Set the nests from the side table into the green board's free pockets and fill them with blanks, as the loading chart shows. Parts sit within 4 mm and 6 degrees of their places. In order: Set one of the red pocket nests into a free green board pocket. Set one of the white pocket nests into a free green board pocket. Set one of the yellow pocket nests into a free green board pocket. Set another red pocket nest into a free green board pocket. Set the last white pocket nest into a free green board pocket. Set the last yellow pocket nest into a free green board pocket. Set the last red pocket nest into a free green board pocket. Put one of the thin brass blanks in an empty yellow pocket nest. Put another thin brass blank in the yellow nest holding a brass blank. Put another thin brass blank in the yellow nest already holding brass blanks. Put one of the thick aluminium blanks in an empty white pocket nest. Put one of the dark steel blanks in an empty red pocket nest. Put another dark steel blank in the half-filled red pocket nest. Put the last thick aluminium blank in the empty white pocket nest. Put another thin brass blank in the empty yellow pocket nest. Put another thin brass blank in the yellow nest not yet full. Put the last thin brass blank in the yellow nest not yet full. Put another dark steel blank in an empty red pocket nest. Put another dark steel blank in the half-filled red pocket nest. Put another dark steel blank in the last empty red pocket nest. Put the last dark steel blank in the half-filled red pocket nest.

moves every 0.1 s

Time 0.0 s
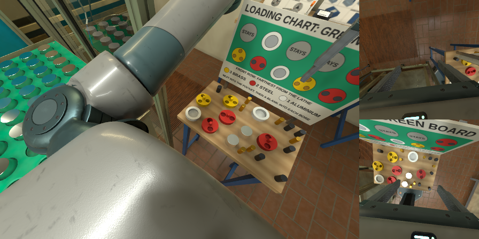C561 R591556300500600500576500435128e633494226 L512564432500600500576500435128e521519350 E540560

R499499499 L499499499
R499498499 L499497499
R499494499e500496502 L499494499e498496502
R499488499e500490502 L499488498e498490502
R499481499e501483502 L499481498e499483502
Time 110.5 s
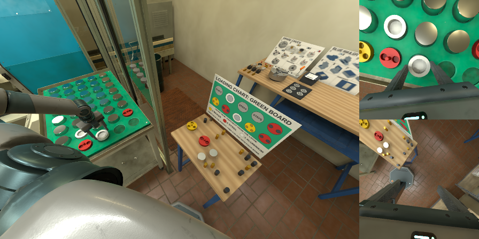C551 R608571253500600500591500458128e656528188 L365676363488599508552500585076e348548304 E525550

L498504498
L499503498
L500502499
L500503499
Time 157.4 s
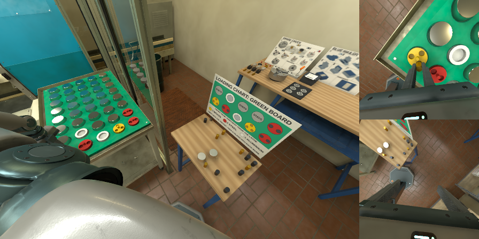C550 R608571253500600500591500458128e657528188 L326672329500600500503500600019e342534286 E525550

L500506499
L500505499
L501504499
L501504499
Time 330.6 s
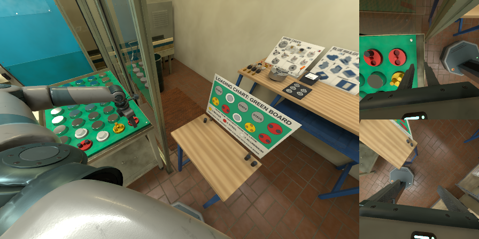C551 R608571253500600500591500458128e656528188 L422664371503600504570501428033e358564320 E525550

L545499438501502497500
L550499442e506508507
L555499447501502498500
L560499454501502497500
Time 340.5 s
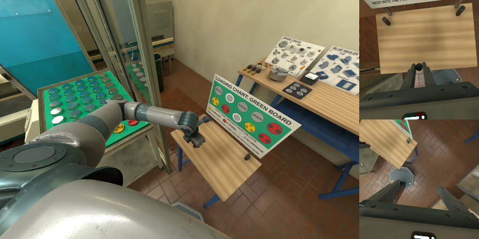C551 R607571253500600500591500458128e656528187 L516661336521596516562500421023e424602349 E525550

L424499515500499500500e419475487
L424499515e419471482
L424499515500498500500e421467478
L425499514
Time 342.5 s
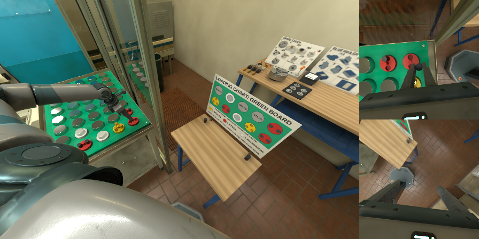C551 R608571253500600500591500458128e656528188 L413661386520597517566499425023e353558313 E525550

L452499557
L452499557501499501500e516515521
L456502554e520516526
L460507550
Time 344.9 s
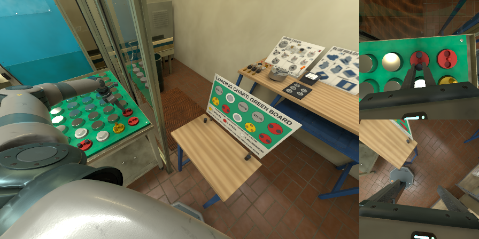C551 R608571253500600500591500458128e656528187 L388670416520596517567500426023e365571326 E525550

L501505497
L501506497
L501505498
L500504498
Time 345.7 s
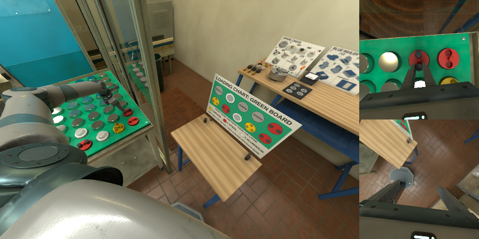C551 R608571253500600500591500458128e656528187 L388674415520597517567500426023e366573327 E525550

L500506499
L500506499
L500506499
L500505499
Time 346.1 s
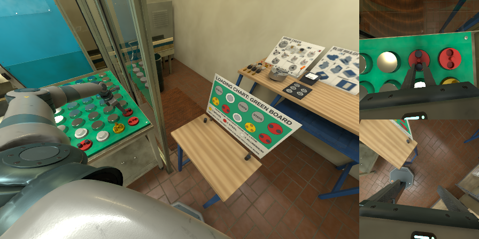C551 R608571253500600500591500458128e656528187 L388677416520597517567500426023e367574327 E525550

hold
hold
L501500498
hold
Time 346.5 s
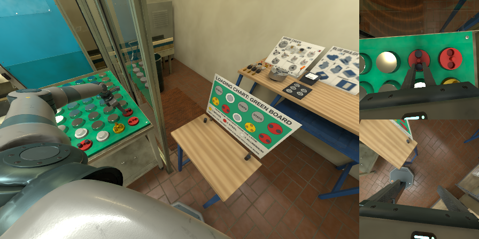C551 R608571253500600500591500458128e656528187 L388678416520596518567500426023e368575328 E525550

hold
L500500498499500500514
L500500498499500500509
hold
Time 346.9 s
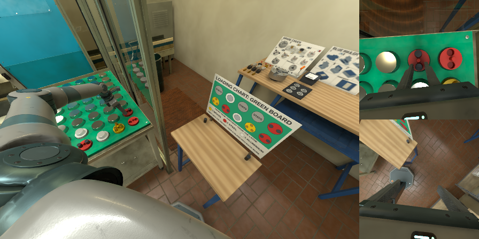C551 R608571253500600500591500458128e656528187 L388678416519597517567500426037e368575328 E525550

hold
hold
hold
hold
L500494499
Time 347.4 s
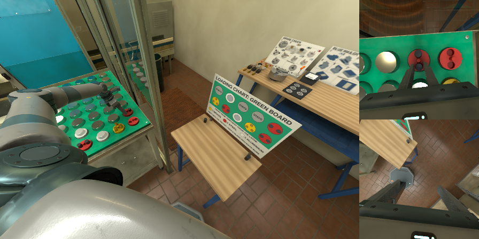C551 R608571253500600500591500458128e656528187 L388678415519597517567500426032e368575328 E525550

L501488499
L501478499
L502470497
L507467490
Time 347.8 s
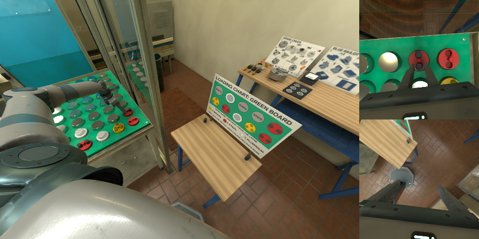C551 R608571253500600500591500458128e656528187 L389673415519597517567500426032e366572327 E525550

L513469481
L524477468500501500500
L533483457
L540490447
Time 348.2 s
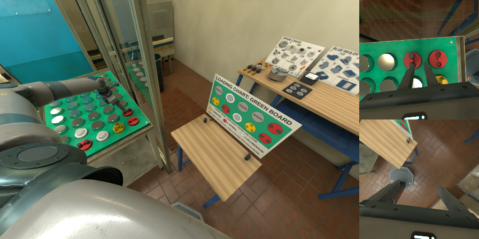C551 R608571253500600500591500458128e656528187 L395665408519597517567500426032e360565321 E525550

L544495442500501499506
L546498440
L548498440
L549499441
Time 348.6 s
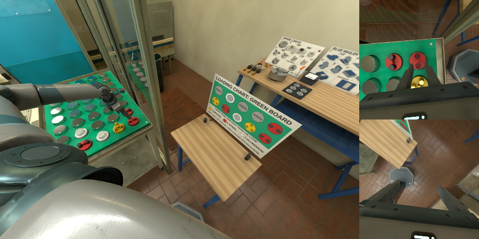C551 R608571253500600500591500458128e656528188 L409664390519597518566501425038e354560314 E525550

L551499442499501499500
L551499443
L552499444
L554499446500502499500
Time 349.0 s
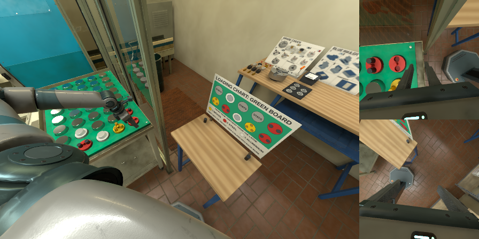C551 R608571253500600500591500458128e656528188 L423664374519597517566500425038e353559313 E525550

L556499449e511513514
L559498453e516520519
L562498457e523526526
L565499461499501500500e529536530
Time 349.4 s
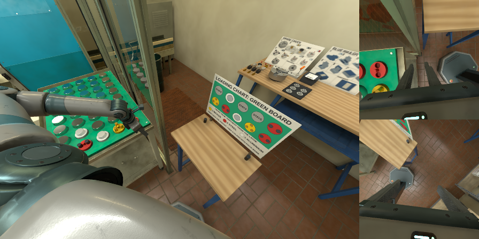C550 R608571253500600500591500458128e656528188 L444664356520597517565500424038e357565318 E525550

L567499467e536541534
L570498473500501500500e544545537
L571499478e553545539
L573499482500501500500
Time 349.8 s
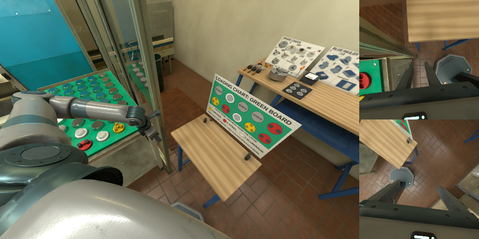C551 R608571253500600500591500458128e656528188 L466664347520597517564500423038e370579329 E525550

L573499484
L574498485500501500500
L574498485500501499500
L574498486e576532527
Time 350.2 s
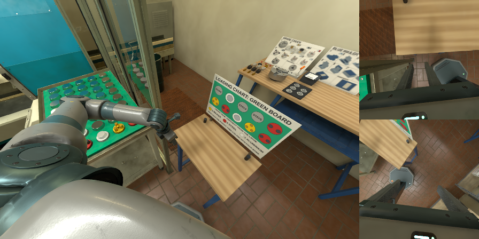C551 R608571253500600500591500458128e656528188 L486664343520597516563500423038e392592341 E525550

L573499486500501499500e578528523
L573499486e580524520
L573499486500501500500
L573498486500502500500
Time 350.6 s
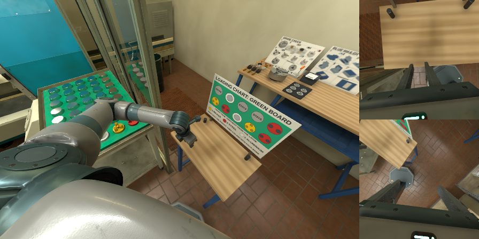C551 R607571253500600500591500458128e656528187 L513664338520597516563500422038e417601348 E525550

L573498486
L573498486
L573499485
L573498486501501499500e576505495
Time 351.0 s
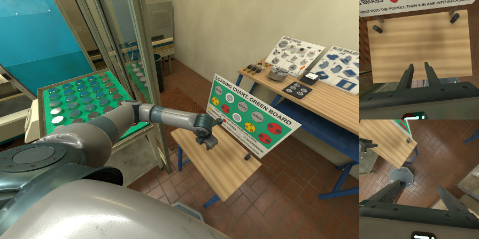C551 R607571253500600500591500458128e655528187 L537664334520597515561500421038e443606349 E525550

L572498486e574501492
L572498487
L572499486500501499500
L572498486
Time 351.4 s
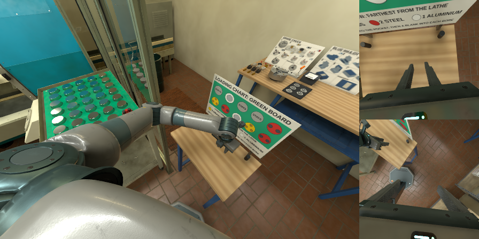C551 R607571253500600500591500458128e655528188 L560664330520597515561500421038e466606345 E525550

L572498486
L571499487
L568502487501501499500e564490474
L559506489
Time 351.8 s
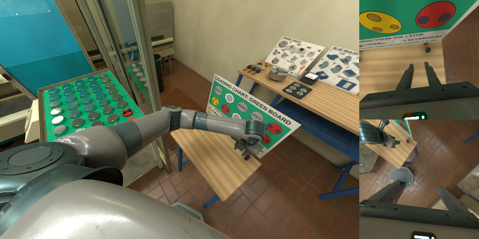C551 R607571253500600500591500458128e655528188 L584664326520597515560500420038e488605338 E525550

L548510491
L532512495
L518512497500500499500
L507509499
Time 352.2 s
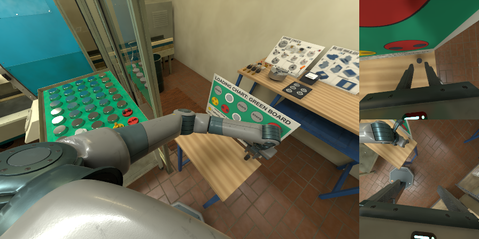C550 R607571253500600500591500458128e655527188 L596667324520597515560500420038e499603331 E525550

hold
hold
hold
hold
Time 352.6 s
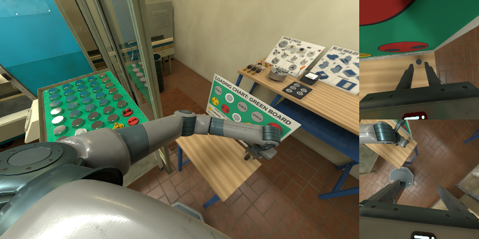C551 R607571253500600500591500458128e655528188 L598669323521597515560500420038e500604330 E525550

hold
L498499499
L497499500
L496499500
hold
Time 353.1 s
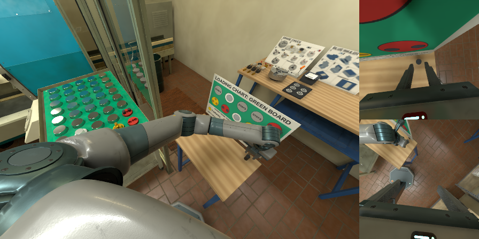C550 R607571253500600500591500458128e655528188 L597669323521597515560500420038e500604331 E525550

hold
hold
L500505500
L501511501
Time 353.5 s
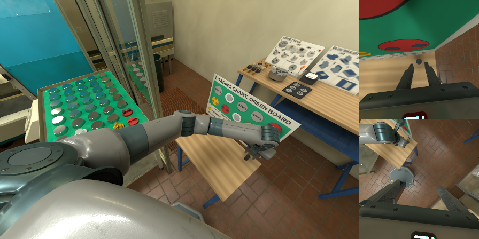C550 R607571253500600500591500458128e655528188 L597669324521597515560500420038e500604331 E525550

L503519502
L504524503
L505526504
L505525504
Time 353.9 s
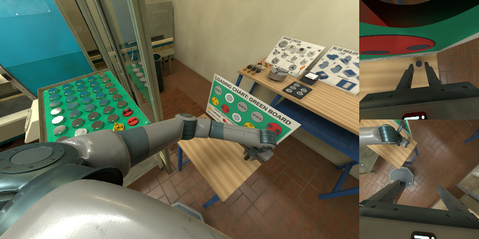C550 R607571253500600500591500458128e655528188 L599677325520597515560500420038e501607328 E525550

L504520503
L502516502
L501510501
L500506501
